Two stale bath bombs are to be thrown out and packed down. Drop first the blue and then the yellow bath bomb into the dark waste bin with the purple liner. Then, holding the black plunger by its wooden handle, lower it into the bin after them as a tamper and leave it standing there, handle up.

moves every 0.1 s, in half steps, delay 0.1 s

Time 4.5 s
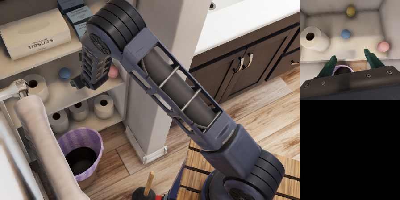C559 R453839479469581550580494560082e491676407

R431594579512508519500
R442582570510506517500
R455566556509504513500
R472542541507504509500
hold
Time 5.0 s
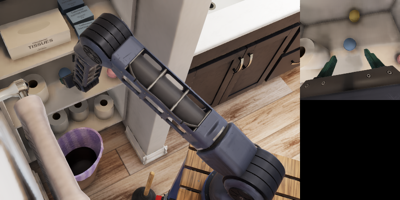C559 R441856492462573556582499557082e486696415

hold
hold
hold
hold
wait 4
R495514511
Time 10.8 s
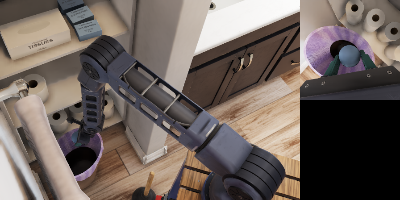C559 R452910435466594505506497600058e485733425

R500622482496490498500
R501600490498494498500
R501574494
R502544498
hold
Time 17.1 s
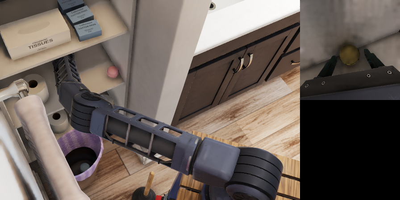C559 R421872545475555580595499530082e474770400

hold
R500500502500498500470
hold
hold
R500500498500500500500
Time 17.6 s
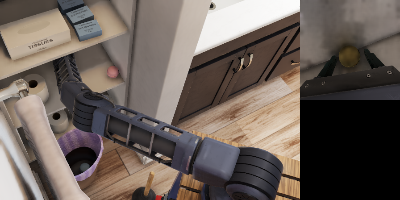C559 R421872545475555580595499531065e475770402

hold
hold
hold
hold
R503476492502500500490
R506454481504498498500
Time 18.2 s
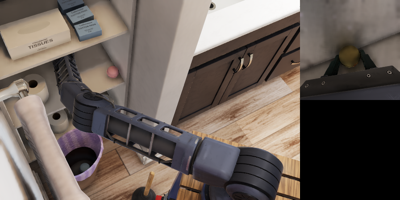C559 R421872545475555580595499531058e474770401

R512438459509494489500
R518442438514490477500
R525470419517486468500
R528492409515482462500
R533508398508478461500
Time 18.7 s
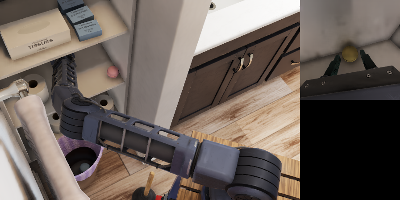C559 R425863531476551582590479538058e465760386

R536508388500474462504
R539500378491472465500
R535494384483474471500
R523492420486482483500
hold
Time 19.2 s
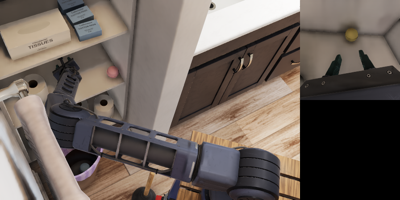C559 R432863511475560576577465553053e460741377

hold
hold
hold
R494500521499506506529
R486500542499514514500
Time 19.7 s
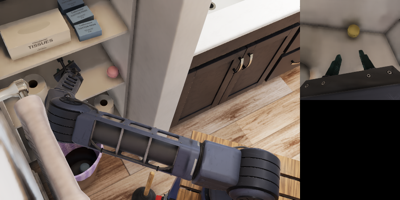C559 R432863511474561575577467554053e460739378

R480500566500522524500
R475500579501526530500
R476500587501528534500
R476506585499528534500
R475514581495524535500
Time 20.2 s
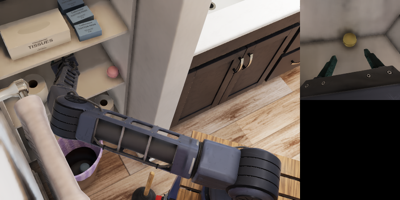C559 R427863525476556579590482540082e463749385

R477526576493522533500
R477534573494516525500
R478538568496510516500
R483536556497504510500
R488528543499502506500
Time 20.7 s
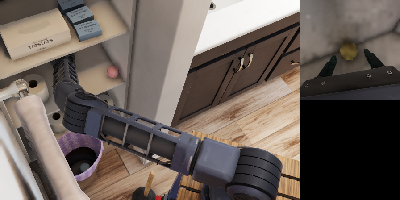C559 R423870540476556580595499530082e470763397

R492518525
hold
hold
R500500500500500500470
hold
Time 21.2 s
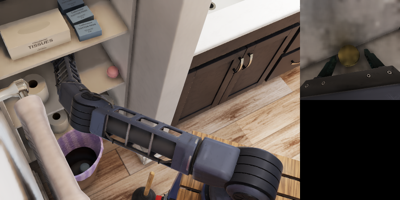C559 R422872543475555580596500529082e473768400

hold
hold
hold
hold
hold
R500500500500500500490
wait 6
R503474492502500498500
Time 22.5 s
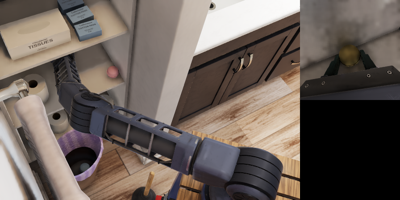C559 R422872543476555580596500529057e473768399

R506450479504498496500
R510438457509492487500
R518448434516488474500
R524476415517482466500
R527498405516478460500
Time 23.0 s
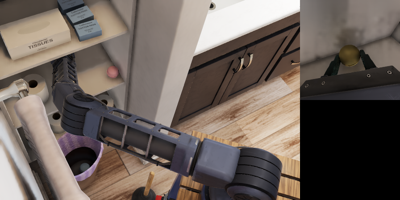C559 R425863532477552582592485536057e466759388

R534508394506474461500
R537506380496470462500e470416441
R540492370485468467500e479358474
R539482362475466470500
R539474358470464477500
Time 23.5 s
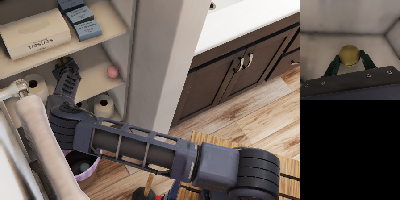C559 R432863510474560576578467553057e460741376

R535468356466464481500
R533470354464462485500
R528474353463462487500
R526484351463460491500e568352580
R522494349465460495500
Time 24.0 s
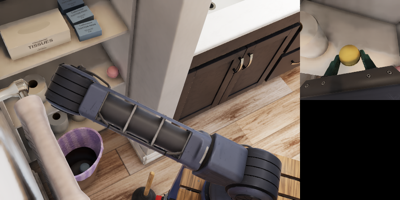C559 R439859481466578552557474578057e468705388

R518512350468460497500
R514530350470458499500
R511552356474460500500
R505570363478460502500
R502588371482464504500
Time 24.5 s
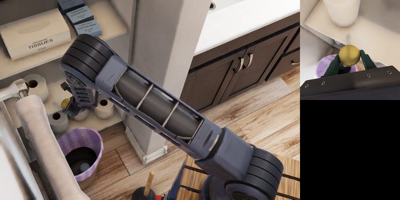C559 R442866451456586524533490594057e476696398

R497600382486466505500e483578514
R496610392488470505500e474596502
R495616402490472505500e469608493
R494622412492474505500
R493626420497476506500
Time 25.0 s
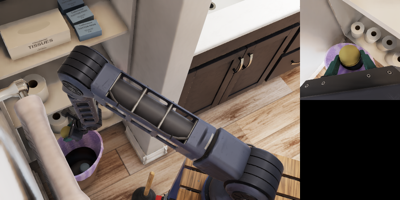C559 R441888429450586507512499599057e471714399

R493632430499480506500
R494636438499484506500
R496636452498488504500
R496630462498490502500e495632486
R498606476500494502500
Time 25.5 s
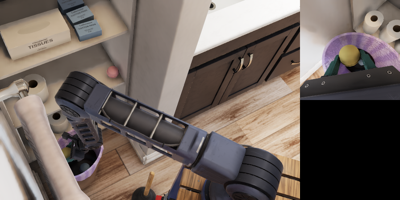C559 R440915418447585500500500600057e467742397

R499580486500496502500
R500548496
hold
hold
hold
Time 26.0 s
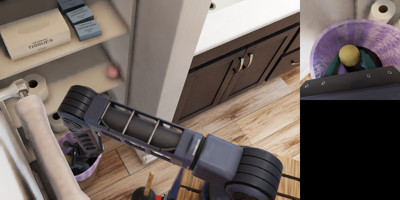C559 R440926416446584499499500600057e468753395

hold
R500498500500500500517
hold
hold
hold
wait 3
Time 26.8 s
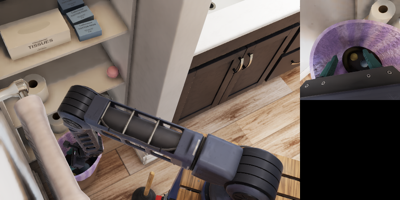C559 R440926416446584499499500600074e468753395

hold
R502476500500500500485
R506450497500502498500
R516416495500506498500
R533396489499510494500
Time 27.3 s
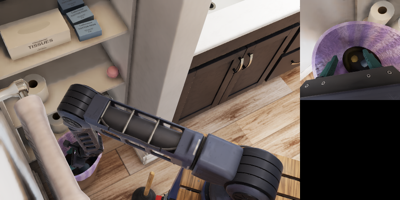C559 R440921416447585499499500600074e467746395

R555388485499516492500e488380477
R576392479499522488500
R596408473499528484500
R610422470499532484500
R621436466498536482500
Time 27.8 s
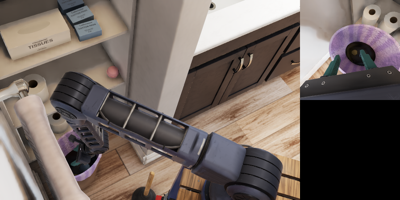C559 R456899412454589507515500599059e465724390

R627446466498538482500
R631452466496538482500e498454474
R633456465497538484500e500462484
R634454467495538484500e506464497
R632454468493538485500e511464513
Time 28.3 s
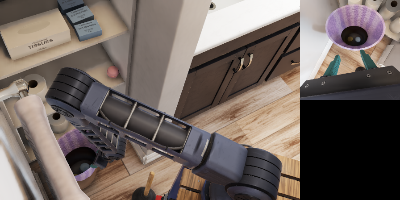C559 R482889405468593515541499591059e465715386

R632450468491540485500
R632452468489540485500
R634456467487540485500
R634462469485540485500
R634478469483540486500
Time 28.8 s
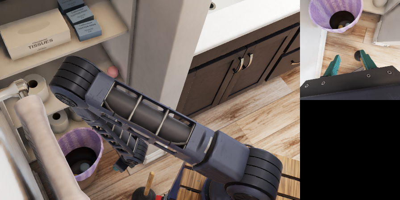C559 R507880399480597515562500578059e470708395

R630494470481542486500
R620516473482540484500e543538590
R608532474485538485500e538556583
R584538480487530487500e528560566
R563536486491522491500e523552552
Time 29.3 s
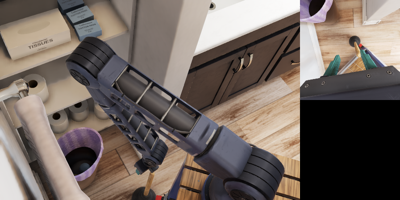C559 R531881393493599508581501558059e478715412

R535524491493512493500
R518514494498506496500
hold
hold
hold
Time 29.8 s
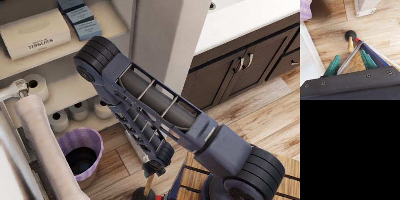C559 R537886392498600505586500552059e480719416

R500520504
R503544506
R503572508
R503590506
R501592506
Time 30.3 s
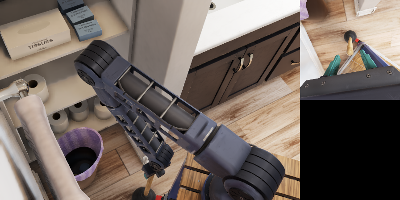C559 R538895393498600505586500552059e480729418

R499586506
R498570504
R498552502
R500532500
hold
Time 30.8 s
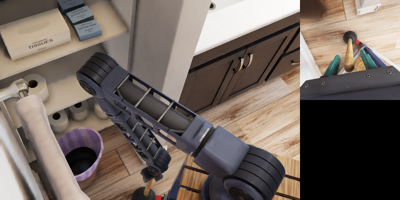C559 R537909394498600505586500552059e481743418

hold
R500500500500500500460
R500500500500500500460
R500500500500500500460
R500500500500500500460
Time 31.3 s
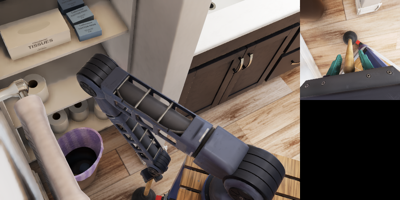C559 R538909394498600505586500552028e481743418

R500498500500500500472
hold
hold
R500498500
hold
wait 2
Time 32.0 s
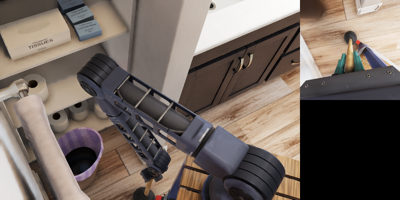C559 R538909394498600505586500552020e481743419

hold
hold
hold
R486476499
R472450499500498500500e484440481
R456416500500496500500e481398472
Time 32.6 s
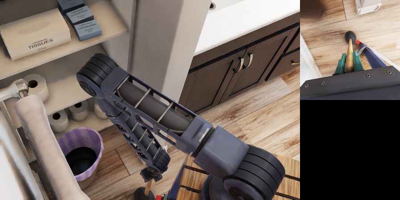C559 R536907394498600504586499552018e480740418

R450390499500492502500e483368465
R446372499500490502500e488348459
R448364499500488502500
R448362499502488500500
R450362501502486502500
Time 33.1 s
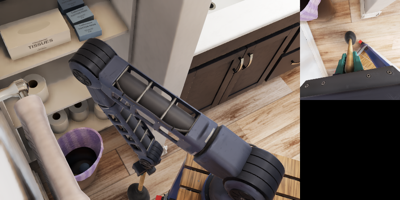C559 R526883394498600504582500557018e478710410

R448362499502484502500
R448364503500484502500
R446364503500482502500
R444364505500482502500
R441366510502480504500
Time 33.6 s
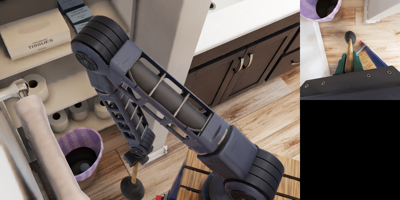C559 R515855394498600503575500567018e486675399

R439368512502480504500
R431374517502478504500
R424378521502476504500
R414386530502474502500
R405396537502472504500
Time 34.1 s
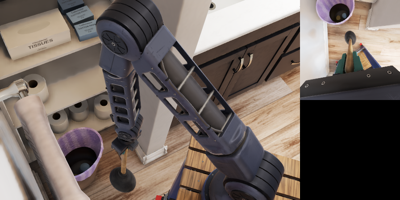C559 R499828398498600503562499579018e503646389

R396412546500470504500
R387428555500470504500
R379450564502470504500
R376468568502470504500
R374488570502470504500
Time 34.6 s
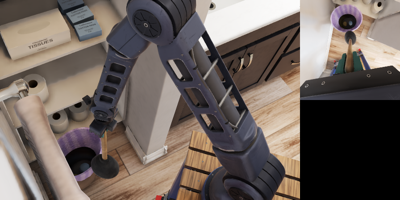C559 R478817408497600502546499589018e515638393

R376502572500472502500e497546571
R382516569500472502500e486558570
R392522564500476502500
R411522553500482504500
R435520540500486502500
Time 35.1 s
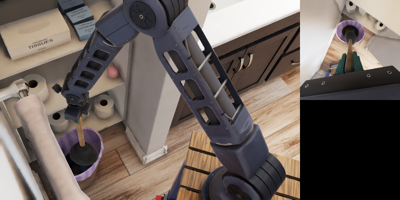C559 R455819421496600502529499596018e512649406

R462512524
hold
hold
hold
hold
R500520500
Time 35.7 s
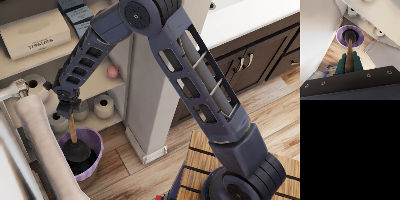C559 R450821424495600502525500597018e511652409

R500546502
R500582502
R500608500
R502626500
R502632498
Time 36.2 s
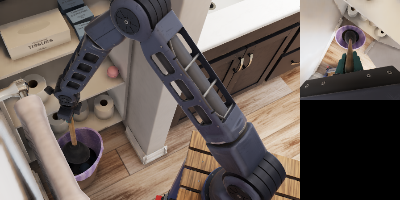C559 R450835425494600502525499597018e502664410

R502634498
R502634498
R502634498
R502634500
R502634500
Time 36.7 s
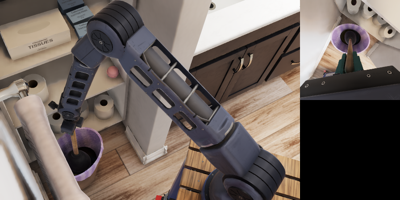C559 R450862424495600502525499597018e488687412

R502632498
R502620498
R500604498
R500580498
R500558500
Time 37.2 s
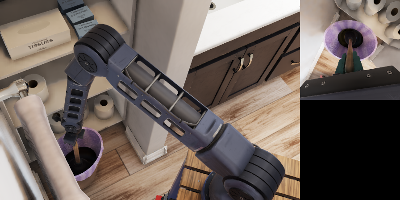C559 R450888424495600502525500597018e481708413

R500540500
R500528500
R502518500
hold
hold
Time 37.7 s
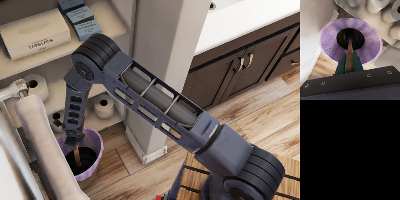C559 R450895424495600502525500597018e480714414

hold
hold
R500498500
hold
hold
hold
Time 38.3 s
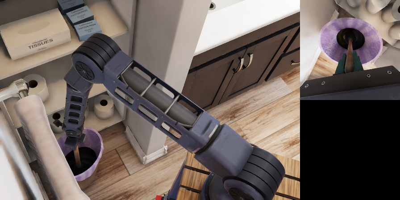C559 R450895424495600501525500597018e480714414

R500498500500500500532
R500500500
hold
hold
hold
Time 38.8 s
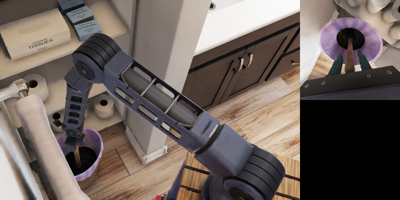C559 R450895424495600501525500597050e480714414

hold
R500498500500500500525
R500486500
R502464500
R504432500
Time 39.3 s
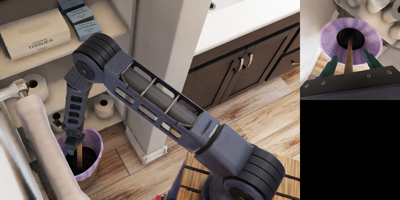C559 R450892424495600501525500597075e480712414

R506400497
R506376499
R506366497
R508366497
R508372497
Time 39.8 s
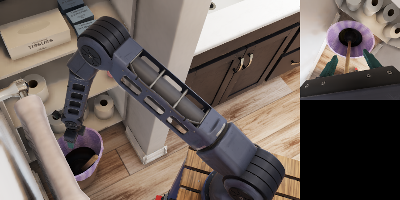C559 R451870424495600501525500597075e487691413

R506390499
R504414500
R502444498
R502470498
hold
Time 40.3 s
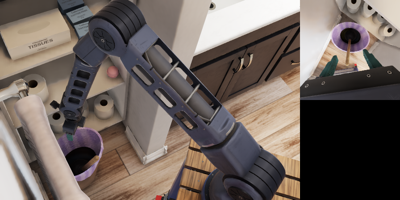C559 R452853423495600501525500597075e493676411

hold
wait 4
R500502500
hold
hold
hold
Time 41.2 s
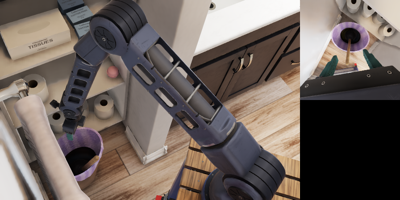C559 R452853424495600501525500597075e494676412

hold
hold
hold
hold
hold
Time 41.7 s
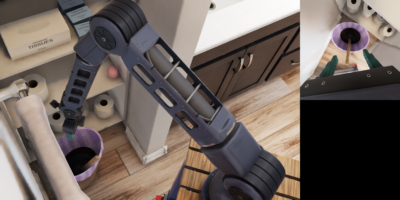C559 R452853424495600501525500597075e494676412

hold
hold
hold
hold
hold
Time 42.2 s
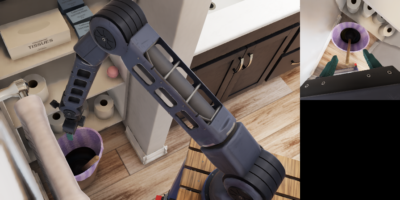C559 R452853424495600501525500597075e494676412

done
